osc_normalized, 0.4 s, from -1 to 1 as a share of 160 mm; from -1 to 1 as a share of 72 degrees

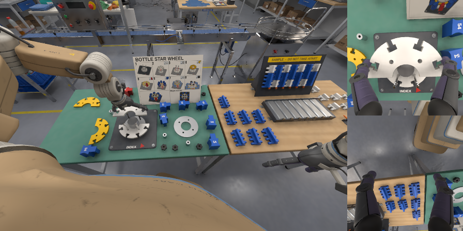R 294 -347 171, 0 0 -100, -18 98 0, 126, tips 0 -74 146, 0 74 147. L 388 359 126, 30 12 -95, 36 -93 -1, 126, tips 0 86 139, 0 -83 140. Base. Head 17 54. Camera 87 21 620, 55 17 -82, 30 -96 0

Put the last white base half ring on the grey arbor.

[0.000, 0.003, 0.001, 0.000, 0.000, 0.000, -1.00, 0.000, 0.000, 0.000, 0.000, 0.000, 0.000, 0.001, 0.002, -0.027, 0.001, -0.001, -0.008, -1.00, 0.000, 0.000, 0.000, 0.000, 0.000, 0.000, 0.000, 0.000, 0.000, 0.000, 0.000]
